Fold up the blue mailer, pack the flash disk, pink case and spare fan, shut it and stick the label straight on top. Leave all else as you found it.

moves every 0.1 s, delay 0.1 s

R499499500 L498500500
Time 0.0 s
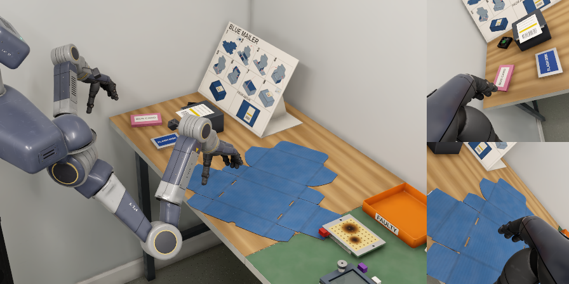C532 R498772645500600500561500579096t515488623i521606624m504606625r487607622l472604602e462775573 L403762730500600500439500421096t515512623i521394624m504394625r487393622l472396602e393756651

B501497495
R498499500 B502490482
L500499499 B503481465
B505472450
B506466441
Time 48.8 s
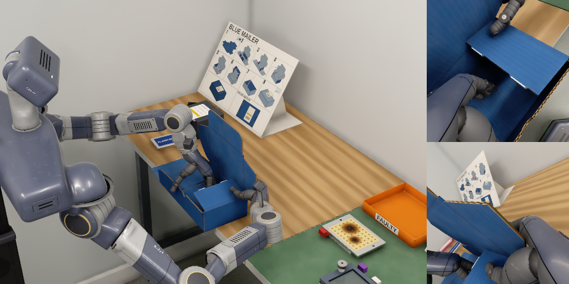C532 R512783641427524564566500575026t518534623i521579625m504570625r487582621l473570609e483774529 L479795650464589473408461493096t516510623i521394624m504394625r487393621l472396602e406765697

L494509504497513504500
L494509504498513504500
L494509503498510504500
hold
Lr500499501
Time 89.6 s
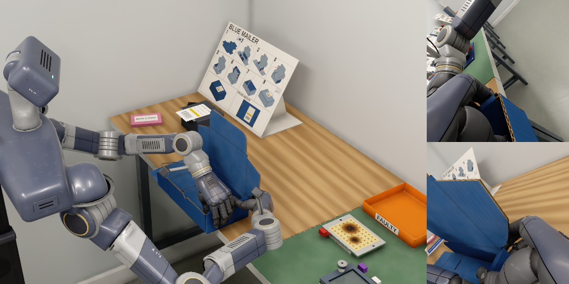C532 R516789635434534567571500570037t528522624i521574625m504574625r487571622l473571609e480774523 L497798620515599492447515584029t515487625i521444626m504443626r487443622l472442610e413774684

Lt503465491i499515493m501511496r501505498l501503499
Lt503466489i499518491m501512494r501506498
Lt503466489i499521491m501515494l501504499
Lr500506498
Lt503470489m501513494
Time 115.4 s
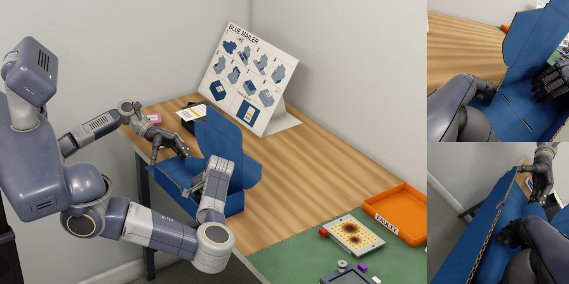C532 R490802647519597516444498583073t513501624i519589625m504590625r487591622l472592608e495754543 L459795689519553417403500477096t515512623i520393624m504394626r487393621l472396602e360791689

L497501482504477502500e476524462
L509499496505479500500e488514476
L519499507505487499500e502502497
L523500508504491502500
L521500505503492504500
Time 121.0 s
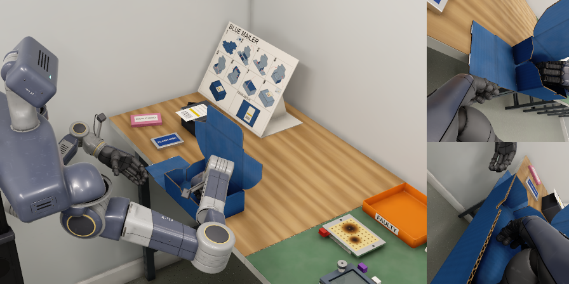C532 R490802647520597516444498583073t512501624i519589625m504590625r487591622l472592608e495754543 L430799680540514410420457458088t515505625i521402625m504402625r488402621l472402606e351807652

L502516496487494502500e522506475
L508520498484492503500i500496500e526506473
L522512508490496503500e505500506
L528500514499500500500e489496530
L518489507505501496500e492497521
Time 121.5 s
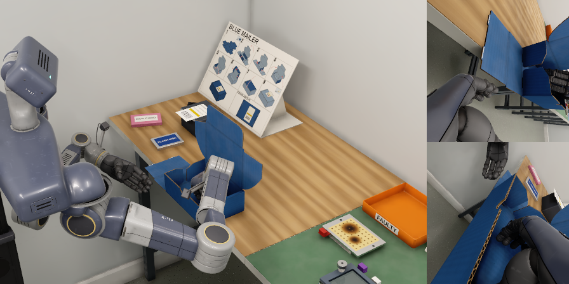C532 R490802647520597516444498583073t512501624i519589625m504590625r487591622l472592608e495754543 L436804681547500412425447461096t515510624i521397625m504396625r487396621l472399604e356808651

L508482496509502493500
L507479489512502490500
L510479486515504488500
L514481487520509485500i501500500
L519484491521512485500
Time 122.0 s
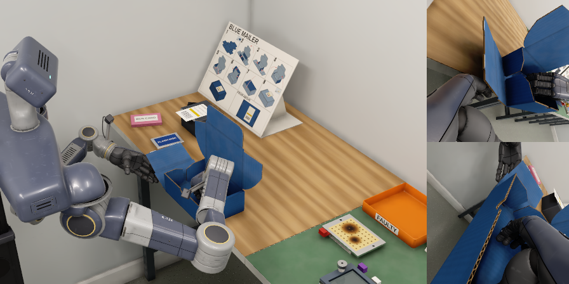C532 R490802647520597516444498583073t512501624i519589625m504590625r487591622l472592608e495754543 L441794677542512410415471456096t515510624i520396625m504396625r487396621l472399604e356807653

L525490499515509491500i502500500
L530496507509506495500i502499500
L532501513507503496500
L532503517507501496500
L531504518507500496500e511487529
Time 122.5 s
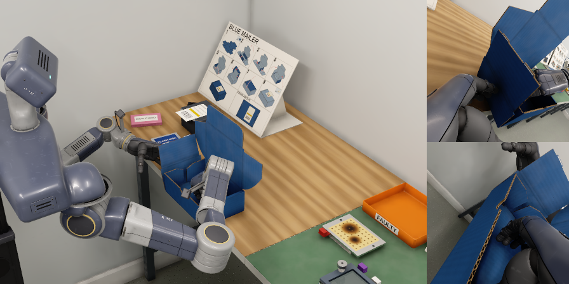C532 R490802647519597516444498583074t512501624i519588625m504590625r487591622l472592608e495754543 L455791680533529410407494464096t515510624i521397625m504396625r487396621l472399604e358801673

L531504517506500497500i501499500
L529504516i501498499
L528502515
L528501515
L526501510501501500500
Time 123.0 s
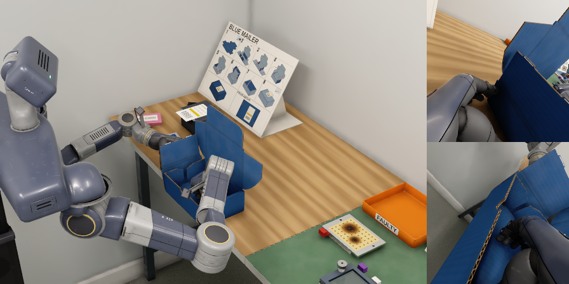C532 R490802647519597516444498583074t513501624i519588625m504590625r487591622l472592608e495754543 L471793689533534412406499465096t515510624i521400626m504396625r487396621l472399604e367794686

L520501497501504500500i501494498
L514501486500506500500i500496499
L510501482500505500500
L507501485500503500500e503499501
L504501492
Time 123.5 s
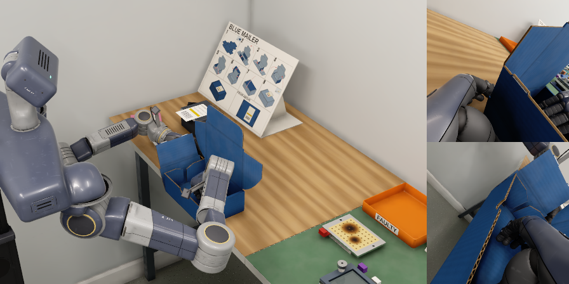C532 R490802647519597516444498583074t513501624i519588625m504590625r487591622l472592608e495754543 L479793685526534410404500472096t515511623i522396625m504396625r487396621l472398604e374791689

hold
Lt501498501
hold
L503496500497499499500t501490501i499506501m500506500r500508500l500506503
L509485503490500497500t500487501i499512501m500512500r500513500l500510505
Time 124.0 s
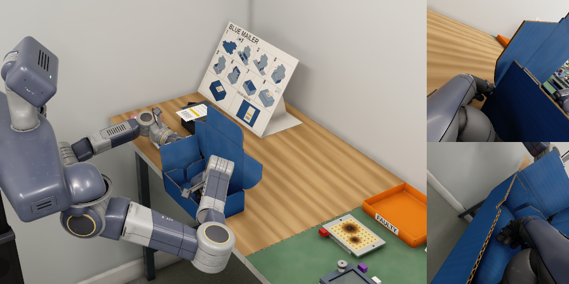C532 R490802647519597516444498583074t513501624i519588625m504590625r487591622l472592608e495754543 L480792684526533409404500473096t514510623i521398625m504398625r488398621l472400605e374791689

L513476505487500497500t502487501i500512500m500512500r500513500l500510504
L511474506t502491501i500509499m500512500r500513500l500510503
L509478506i500509500m500512500r500513500l500508501
L509488504t501496499i500512500m500512500r500506500l500506500
L510497499t501491500i500505500m500505500r500505500l500504500
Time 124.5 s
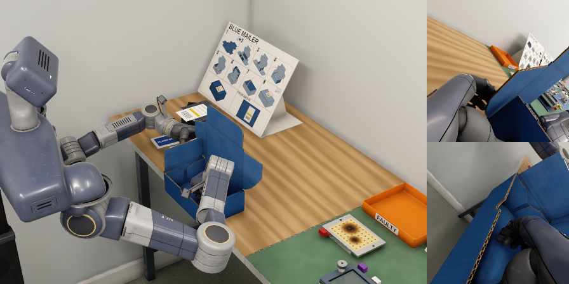C532 R490802647519597516444498583074t513501624i519589625m504590625r487591622l472592608e495754543 L485780687526521406404500473067t514497625i521415626m504416625r488418621l472415609e379788692

L509500496t501489500i500504500m500504500l500504500
L508502493501500500500t500490500i500503500
L507504492t500497500
L507506491t501486499i500509499m500504499
L507508491501499501500t502475497i500513498m500507499
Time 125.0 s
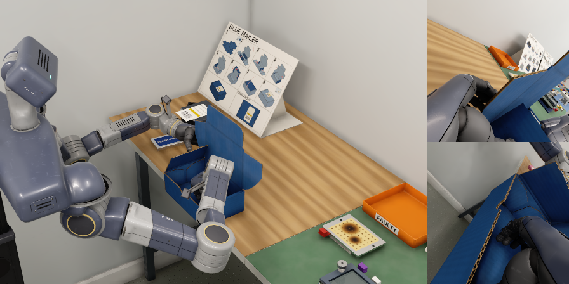C532 R490802647519597516444498583074t513500624i519588625m504590625r487591622l472592608e495754543 L489780684526522406404500474055t515492625i521423626m504422625r488421621l473420609e382786692

L506508491t502469495i500514497m500507498
L505509492501500500500t498499500i500493501m500497501
L504508494501500500500t496511501m500494501e499501500
L503507497t495517502
L502506498t495513501
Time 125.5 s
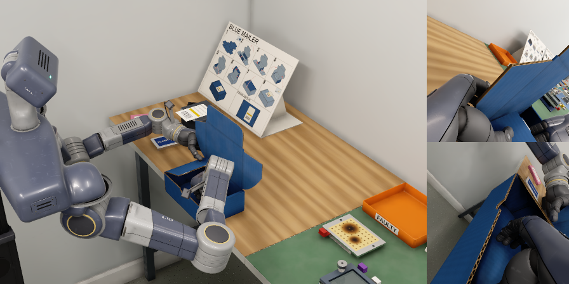C532 R490802647519597516444498583074t513501624i519589625m504590625r487591622l472592608e495754543 L491783681526523406404500473043t518481624i521423626m504423625r488421621l472420609e383787691

Lt494510500
hold
L500503499t494505500
Lt494503500
R501507497t502503500i502502500m500501500r500501500l500501500 L500503499501500500500t494502500
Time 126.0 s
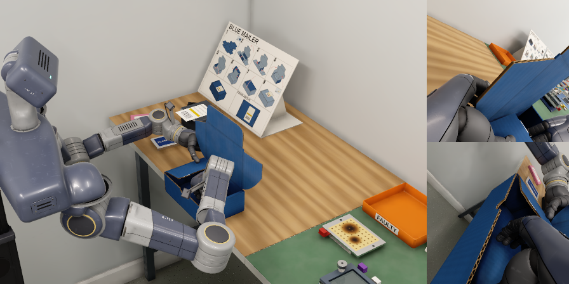C532 R490802647519597516444498583074t513501624i519589625m504590625r487591622l472592608e495754543 L491784681526523406404500473051t516488625i521423626m504422625r488421621l472420609e383787691

R500487493t502500501i502504501m500503501r500503500l500502499e502489495 Lt494500500
R494466492498500500500t502496500i502505501m500505500r500505500l500504498e505476495 Lt494499500
R485451496497500500500t501494500i500506500m500506500r500506500l500506498e506469503 Lt494497500
R478450500495500500500i500504500r500504500e506466514 Lt494496499
R476454505494501500500e505465520 Lt495495499
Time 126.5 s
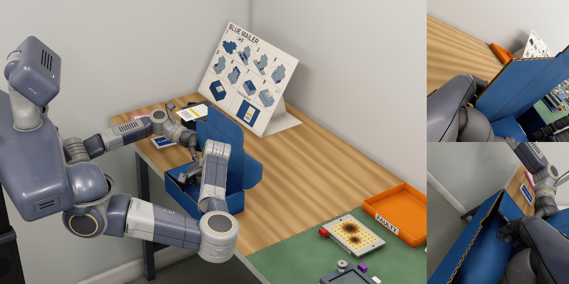C532 R486784645519598510444502583084t515497624i521597625m504596625r487597622l472597606e498741544 L491784681526524406404500473051t515488625i521423626m504422625r488421621l472420609e382787691

R475464514493501500500e503466530 Le501501500
R475480528491502499500e500470548 Lt495495499
R474494540489502499500e494477563
R473500545488502499500e487483569 Lt496495499
R473506544489502499500e481492567
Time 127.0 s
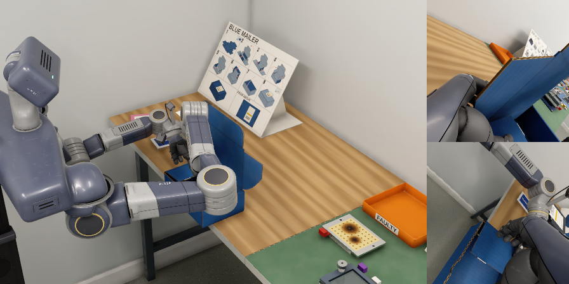C532 R472774661520597491447519583086t515496624i521597626m504597625r487598622l472598606e496726571 L491784681526524406404500473048t514485624i521423626m504422625r488421621l472420609e382788691

R476518538491502498500e479499556 Lt497496500
R481523528493501497500
R491514513
R498504502500500499500 Lt498498500
hold
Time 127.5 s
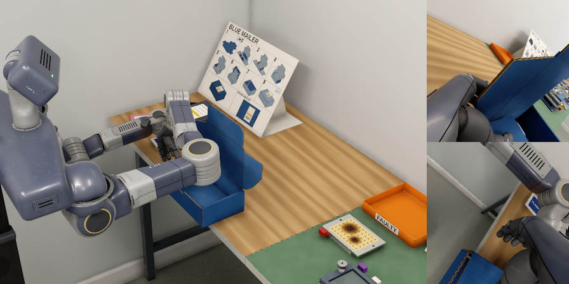C532 R464781673523595480449530581086t515497624i521597626m504597625r487598622l472598606e488727590 L491784681526523406404500473046t514483625i521423626m504422625r488421621l472420609e382788691

Lt498499499
R500500498500500500500
Rt500502500i500498500m500498500r500498500l500501499
R499508499496501497500t500511500i500490500m500489500r500490500l500495502
R498517498490502494500t500512500i500489500m500488500r500489500l500493503 Lt498500500
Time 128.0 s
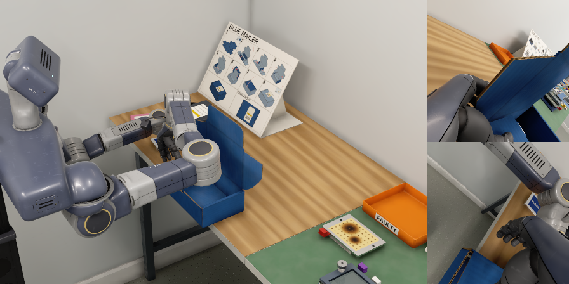C532 R464783673525594477450533580078t515500625i521593626m504593625r487594622l472597606e487727591 L491784681526524406404500473046t515483624i521423626m504422625r488421621l472420609e382788691

R498516498487502492500t500511500i500489500m500488500r500489500l500486503
R501509496487501491500t500502500i500499500m500499500l500491502
R503504493490501493500t501512500i500494500m500497500r500495500l500493501
R504503491495501496500t500503500i500496500m500497500l500498500
R504502492502500501500t500502500m500496500e506499493
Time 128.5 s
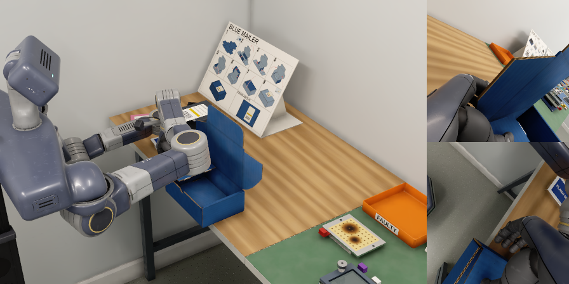C532 R465788670535584459458554573052t515515625i521581626m504583625r487582622l472583609e481726599 L491785681526524406404500473046t515483624i521423626m504422625r488421621l472420609e382788691

R504502494508499505500t500509498i500495499m500496499e514502482 Lt497501500
R504502494511499507500t500499500i500499500m500499500e518508476
R503503494513499508500e519513473
R502504495514498509500t499495500e518516471 Lt501501500
R502504495514498509500t499496500e516516470
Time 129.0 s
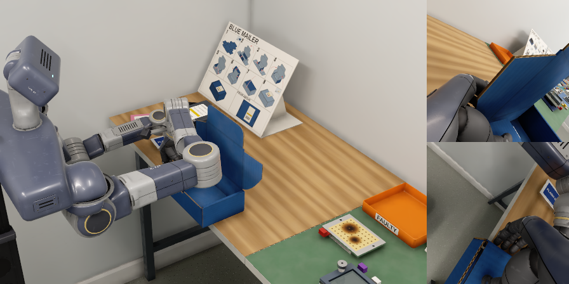C532 R467789668525594477451532581051t515514624i521580626m504580625r487581622l472583609e490730586 L491785681526524407404500473046t513484624i521423626m504422625r488421621l472420609e382788691

R503504495514499510500 Lt502500500
R503504495515499510500
R502506495515498510500
R502508496514498509500
R501506498509499506500
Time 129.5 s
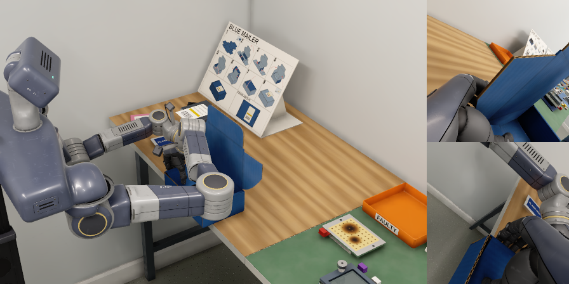C532 R468792667508600504445501584053t514512624i521580626m504580625r487581622l472583609e496743569 L491785681526524407404500473047t515484624i521423626m504422625r488421621l472420609e382788691

R500503499
Rt501500501
hold
hold
Rt500501500
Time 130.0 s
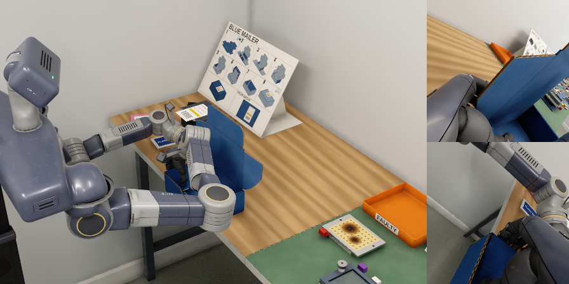C532 R468793668506600507445497583053t515512625i521580626m504580625r487581622l472583609e496745568 L491785681526524407404500473047t515484624i521423626m504422625r488421621l472420609e382788691

Rt500499500i500496500m500496500r500497500l500496500 Lt500501500i500499500m500499500l500499500
R498502501i500495500m500495500r500495500l500494500
R497503503i500495500m500495500r500495500l500494500
R498504502504500502500i500494500m500495500r500494500l500494500
R499505501508499505500i500494500m500495500r500494500l500495500e499516489 L499499500
R499506499509499506500t500500499i500494500m500495500r500494500l500495500 L495495500504499501500
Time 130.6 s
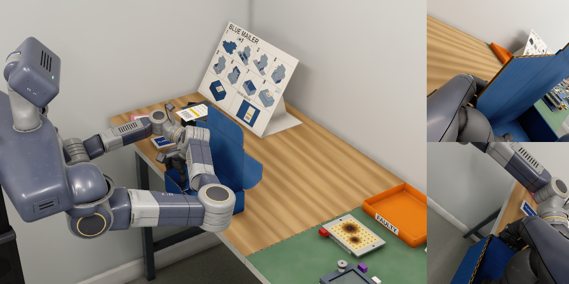C532 R467793669505599509445495583048t515511625i521574626m504574625r487575622l472576609e496747568 L491785681526524407404500473048t515485624i521422626m504421625r488421621l473419609e382788691

R499507499509499506500i500494500m500495500r500494500l500495500 L491492501507497502500
R498507500507499505500i500499500m500495500r500494500l500495500 L490495505507497502500
R498507501505500503500m500495500r500494500l500499500 L491499508505498502500
R498508501503500502500m500495500r500499500l500501500 L494500506503499501500
R498507501m500495500
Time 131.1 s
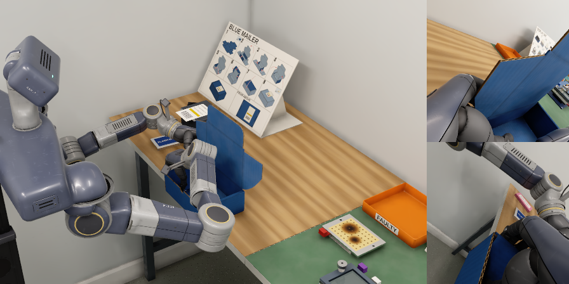C532 R466797670495597523445478581042t514510624i521569626m504566626r487566622l472569609e494757562 L487783684529534411405500469048t515485624i521422626m504421625r488421621l473419609e377787692

R498505502499500499500m500494500
R497504502498500498500t501511500i500495499m500498499r500498499
R497502503497500498500t501512500m500500499 L499499500500499500500
R497500503497500498500t501512500i500494499m500499499 L498500500
R497498502497500498500i500495499m500495498l500499500
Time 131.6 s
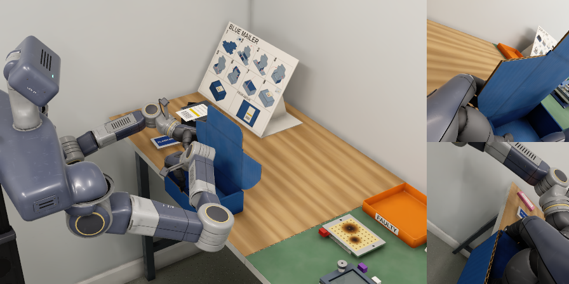C532 R465799671497598520445482581032t515517624i521565625m504564625r487565621l472571609e494755565 L487783684530534411405500468048t515485624i521422626m504421625r488421621l473419609e377787692

R497498501t500508499i500494499m500493498 L498499499
R498499500499500499500t499509499i500494499m500493498
R499499499t500511498i500494499m500494499
Rt500513498i500494499m500494499r500499500l500499500
Rt500514497i500493498m500493498
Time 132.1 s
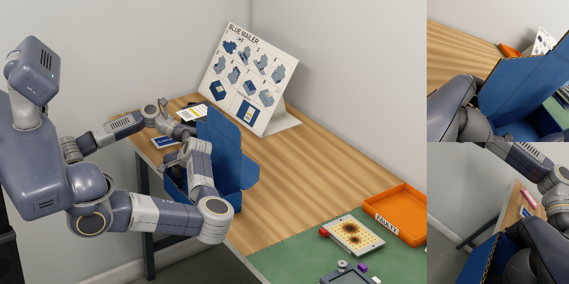C532 R465799672499599517444485582025t515520624i521560625m504560625r487565621l472570609e494754567 L487783684530534411405500468048t515485624i521422626m504421625r488421621l473419609e377788692

Rt500516497i500492498m501492498
Rt500517497i499492498r500499500l500499500
Rt500518496i499491497m501492497 L499499498
R500499498t500520496i499491497m500491497r500499500 L498498498
Rt501521495i500490497m500491496r500498500l500499500
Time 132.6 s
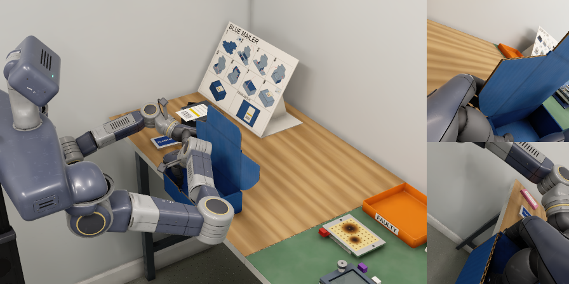C532 R465798672499598517444485582022t515521624i521559625m505558626r487563621l472568609e494754567 L486783684530534411405500468048t515485624i521422626m504421625r488421621l473419609e377788692

hold
Rt501522494i499489496m500490496l500499500
Rt501523494i499489496r500498500l500499500
Rt501526493i499487496m501489496
Rt502526493i500487496m501489496r500498499l500499500
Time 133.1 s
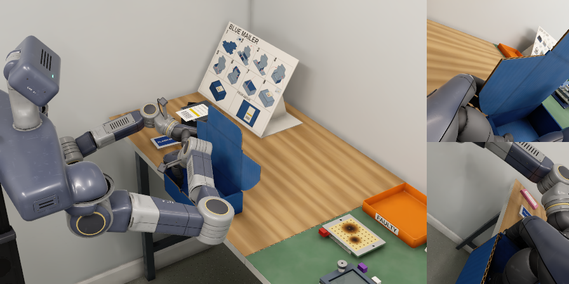C532 R465798672499598517444485582017t514524624i521556625m503556625r487560621l472567609e494754567 L486783684530534411405500468048t515485624i521422626m504421625r488421621l473419609e376788692

Rt502526492i499487495m501489496r500498499l500499500
Rt502525491i499487495m500490496l500499500
Rt502522492i499487495m501490496l500498500
Rt502523491i500486495m501489496
Rt502526490i499485494m501488495r501499500
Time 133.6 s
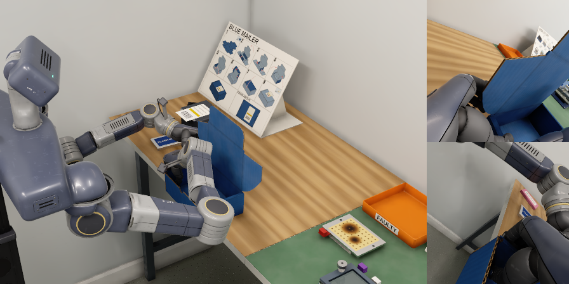C532 R465798672499598517444485582004t514532623i520551624m504551625r487558620l473566609e494754567 L486783684530534411405500468048t515485624i521422626m504421625r488421621l473419609e376788692

Rt502529488i498484493l500498500
Rt502531487m501488494
hold
hold
Rt504531487i499484493r500499500l500498500 L501499496t501497500i500502500m500501500r500503500l500503500
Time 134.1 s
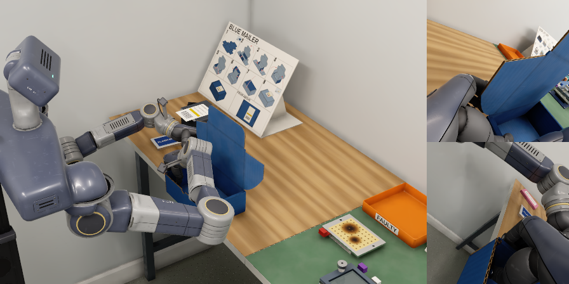C532 R465798672499598517444485582003t514531624i520550625m507550626r488557620l473563609e494754567 L486783684530534411405500468048t515485624i521422626m504421625r488421621l473419609e376788692

L503500495t501488499i500507499m500503499
L502507496t500496500i500503500m500501500r500502500
L499514498t501488498i500507499m500504499
Rr500499500l500498500 L497516498t500505500i500498500m500501500
L497518499t497506501
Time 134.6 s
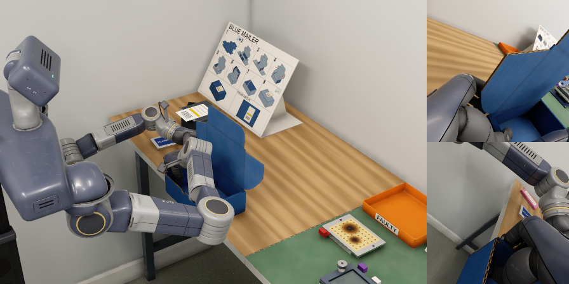C532 R465798672499598517444485582003t515531624i522549625m508550626r488556620l473561609e494754567 L487786683530534411405500468036t518476624i521427625m504424625r488424621l473422609e377789691

L498521499t492509502i500496501m500499501
L498523497t489511502i500498500
Rt504532486r500499500l500499500 L498526496t483512502
L497527495t478513502
L498524494t470514503
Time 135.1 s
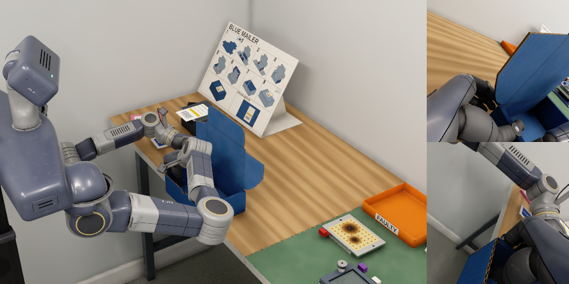C532 R465798672499598518444485582003t515531624i522549625m508549626r488555620l473559609e494754567 L486793684531532411406500467038t542477621i521424625m504424625r488424621l473422609e377791688

L498519493t462515503i500501500e497504497
Rt505533486i497486493r500499500l500499500 Lt456515503
L498517492504501500500t454515502
Lt453515501
R500499499 Lt451514500
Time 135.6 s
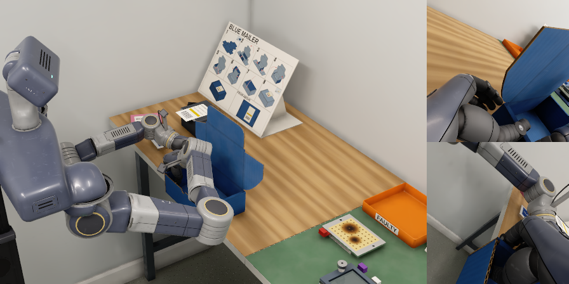C532 R465798672499598518444485582003t516530624i525548625m508549626r488554620l473558609e494754567 L486794685532531410406498466041t546480621i521425625m504424625r488424621l473422609e376791689

L498515492t449518499i500495500m500495500r500495500l500495500
L502502493t449528497i500486500m500487500r500487500l500490500
L507487494t450540493i500479500m500481500r500483500l500485498
L510478496t456538489m500484500r500485500l500488497
R501499499500500500500 L508475501t465529486r500490500l500492497
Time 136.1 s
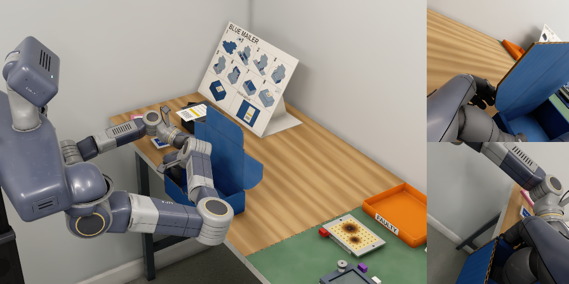C532 R464799671499598517444485582004t517530624i526548625m508549626r488554620l473558609e494754567 L488789684530532410406497467073t527499625i521411626m504411626r488412622l472411609e378789691

R502499499t504533485m497486492r500498499l500499500 L496480513t470518485l500496498e501489510
Ri493485492m497484491l501497499 L483488527t480513488i500499500e493490510
L477495532t491506494
Rt506533485m500487493r500499500l499499500 L475495532t509496504l499497499
Rm500489494 L470495536t521485511
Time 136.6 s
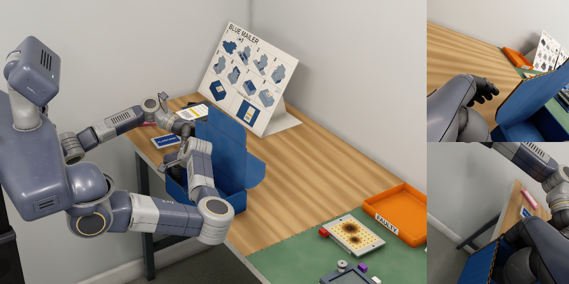C532 R465798671499599517444485581003t515530624i523549625m505549626r488553620l474556609e494754566 L485781693531534411406499467096t488523612i521402625m504403626r487402622l473405607e377785695

L463493536t520484510
L453488513t514488506e472502501
R499499499m497488492l500499500 L450486487501502499500e464511491
R499494499 L466490484508508497500t502497501
R500490499 L487495492514515494500t502499500
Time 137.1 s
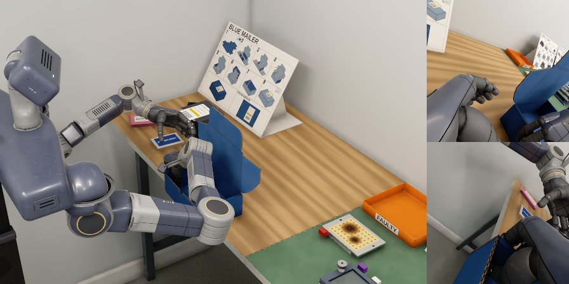C532 R465798672499598517444485582003t517531624i522550625m506549625r488553620l473556609e494754567 L461776702529536411405502469088t513505624i521402625m504402626r487402622l472402606e363785695

R505493502m500489494l500499500 L498497498517518493500
R509498504m501491495e500497505 L499498499518518493500
R509499505e500496505 L497497499517518492500
R509499505t503532485m498489494l500499500 L496497498517518492500
R510499505 L496497498518518492500
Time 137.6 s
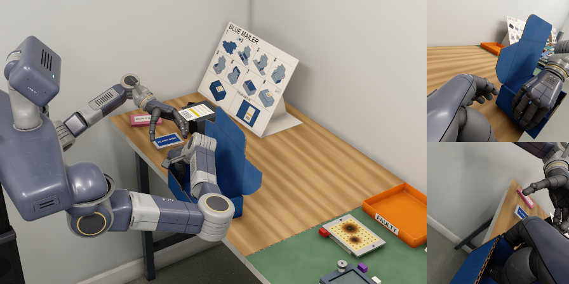C532 R468796674498598517444485582003t518531624i522550625m506548625r488553620l473555609e495752569 L458776702508561421402520506087t515504624i521402625m504402626r487402622l472402606e371776703

R510499505 L496498498518518493500
R509499505m500490495l500499500 L496498498517518493500
R509500505 L496498497517518492500
R510500505 L497499497518517492500e508484507
R509499504 L497499497518517492500
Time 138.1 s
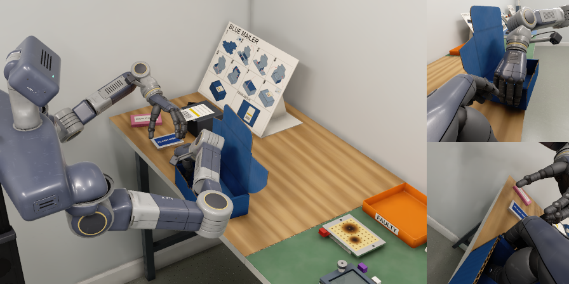C532 R474796677498598517444485582003t518531624i522550625m506548626r488553620l473554609e493753572 L456776702495584445414525546087t515504624i521402625m504402626r487402622l472402606e377767707

R505499502 L496499497517518493500
Rt502532486l500499500 L496500496517518493500
R500499499 L496503496517518492500
L495507497518517492500
L496510496518517493500
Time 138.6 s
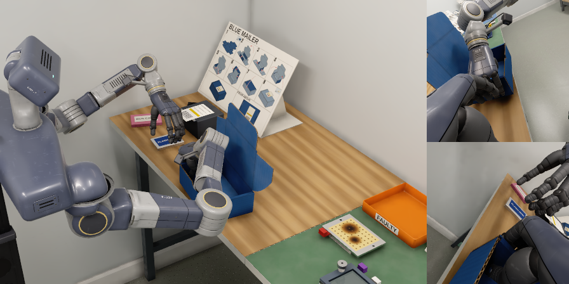C532 R476796679498598517444485582003t517531624i522550625m506548626r488553620l473553609e493753573 L454778703495597478439515578087t515504624i521402625m504402626r487402622l472402606e379762709

L497511496516516493500e499498501
L499508497509510496500e499498501
L499502499503503499500
hold
L500499499
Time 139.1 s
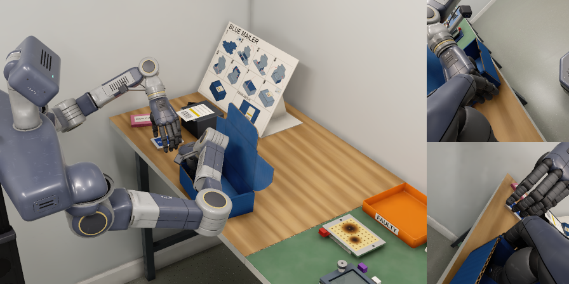C532 R476796679498598517444485582003t517531624i522550625m506548626r488553620l473553609e493753573 L453782703501600498456502590087t515504624i521402625m504402626r487402622l472402606e378762709

B501501500
B505507500
Rt501532486l500499500 B512519500
B520532499
B526541499
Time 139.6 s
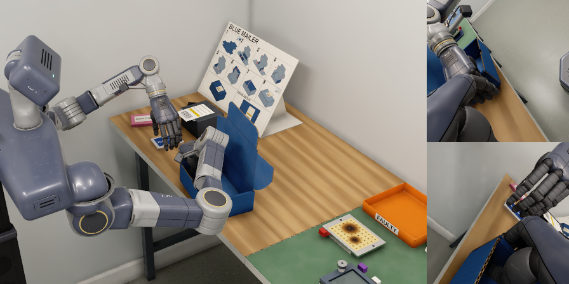C532 R476795682498598518444484582003t517531624i522550625m506548626r488553620l473553609e493753577 L454781706501600498455502590087t515504624i521402625m504402626r487402622l472402606e378762714

B529545499
B528544499
B524538499
B517527499
L499497494 B509514499
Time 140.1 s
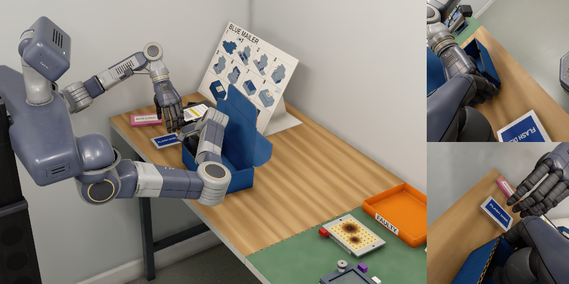C532 R476796713498599517445485582003t517531624i522550625m506548626r488553620l473552609e493753607 L454782737501600497456503590087t515504624i521402625m504402626r487402622l472402606e379762744

hold
R500498495
hold
hold
hold
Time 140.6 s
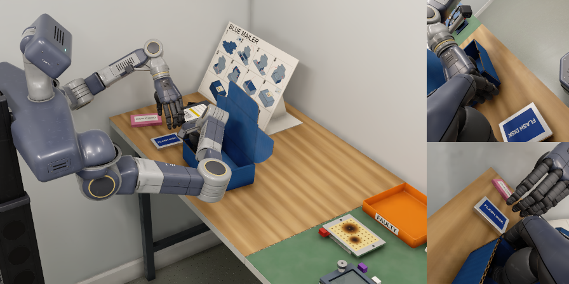C532 R477795713499598518445484582003t516531624i522550625m506549626r488553620l473552609e493753607 L454781737501600498456502590087t515504624i521402625m504402626r487402622l472402606e379762745

hold
hold
hold
hold
hold
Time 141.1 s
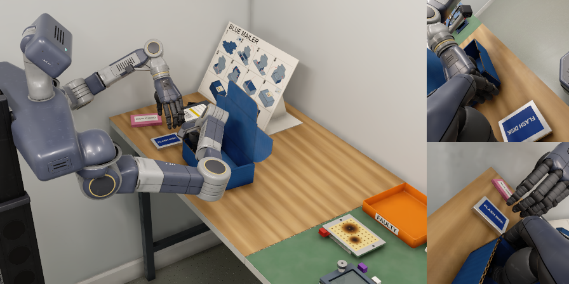C532 R477796714499598517445485582003t516531624i522550625m506549626r488553620l473552609e493753608 L454782738501600497456503590087t515504624i521402625m504402626r487402622l472402606e379762745

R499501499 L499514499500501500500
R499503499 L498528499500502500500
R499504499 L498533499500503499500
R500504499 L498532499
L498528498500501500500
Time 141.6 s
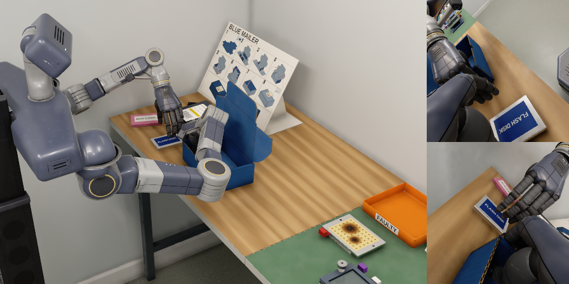C532 R477797714499598517445485582003t516531624i522550625m506549626r488553620l473552609e493754608 L454794738501600497459503591087t515504624i521402625m504402626r487402622l472402606e377769742

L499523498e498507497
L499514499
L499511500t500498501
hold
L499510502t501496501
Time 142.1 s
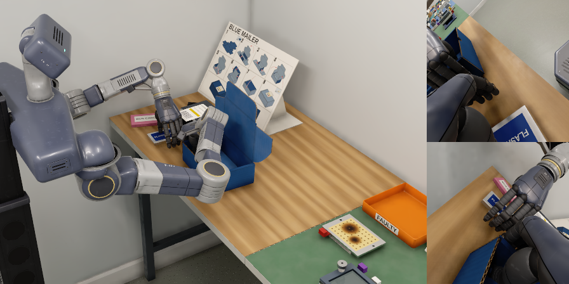C532 R477797713499598518445485582003t516531624i522550625m506549626r488553620l473552609e493754608 L454800737501600500459501591090t514507623i521402625m504402626r487402622l472402606e377770742

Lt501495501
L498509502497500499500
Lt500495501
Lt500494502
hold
